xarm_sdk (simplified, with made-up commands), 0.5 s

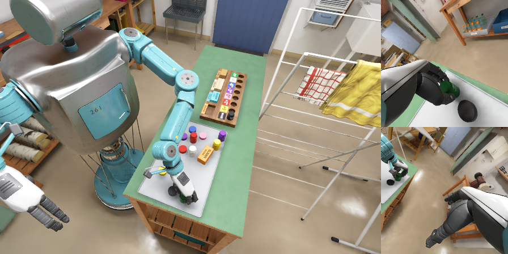R 368 -330 308, 0 0 -100, 100 0 0, 96, tips 15 -12 123, 21 106 124, 4 106 125. L 564 -42 48, 0 0 -100, -100 9 0, 32, tips 15 -23 125, 24 -70 125, 6 -71 126. Base. Camera 710 -257 797, -34 53 -78, 81 58 4
right.set_servo_cartesian([368.4, -330.3, 307.9, -180.0, 0.0, 90.0])
right.set_gripper_position(850)
right.move_thumb(15.0, -12.0, 123.1)
right.move_index(21.2, 105.6, 124.3)
right.move_middle(4.0, 106.3, 125.3)
left.set_servo_cartesian([564.0, -42.4, 47.9, 180.0, -0.3, -95.1])
left.set_gripper_position(285)
left.move_thumb(15.3, -23.4, 124.8)
left.move_index(23.7, -70.5, 125.3)
left.move_middle(6.0, -70.8, 125.5)
base.move(0.0, 0.0, 0.0)

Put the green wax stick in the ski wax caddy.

right.set_servo_cartesian([368.5, -330.4, 307.7, -180.0, 0.0, 90.0])
left.set_servo_cartesian([564.9, -42.0, 47.9, 179.8, 0.2, -95.1])
left.set_gripper_position(114)
left.move_thumb(17.2, -50.0, 117.1)
left.move_index(22.9, -59.1, 122.6)
left.move_middle(6.0, -58.4, 121.8)
base.move(-0.2, 0.0, 0.0)
